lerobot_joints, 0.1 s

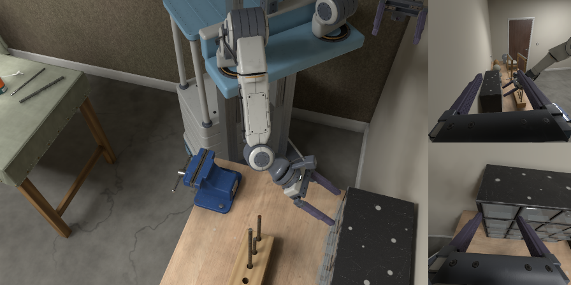R joints 20 42 102 86 48 45, 839 -200 273, 58 57 -58, 71 -71 0, 80. L joints 11 -15 138 105 62 57, 653 45 590, 67 -74 -7, -74 -67 5, 80. Torso joints 891. Camera 1170 -620 1176, -58 21 -79, 42 90 -7
{"right_j1.pos": 20.2, "right_j2.pos": 42.2, "right_j3.pos": 102.2, "right_j4.pos": 85.6, "right_j5.pos": 47.9, "right_j6.pos": 45.2, "right_grip.pos": 100, "left_j1.pos": 10.8, "left_j2.pos": -14.7, "left_j3.pos": 137.9, "left_j4.pos": 104.7, "left_j5.pos": 62.1, "left_j6.pos": 56.9, "left_grip.pos": 100, "t1.pos": 890.8}

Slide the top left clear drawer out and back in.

{"right_j1.pos": 25.1, "right_j2.pos": 36.8, "right_j3.pos": 105.8, "right_j4.pos": 80.4, "right_j5.pos": 51.0, "right_j6.pos": 47.1, "right_grip.pos": 100, "left_j1.pos": 10.8, "left_j2.pos": -14.7, "left_j3.pos": 138.0, "left_j4.pos": 104.7, "left_j5.pos": 62.0, "left_j6.pos": 56.9, "left_grip.pos": 100, "t1.pos": 890.8}
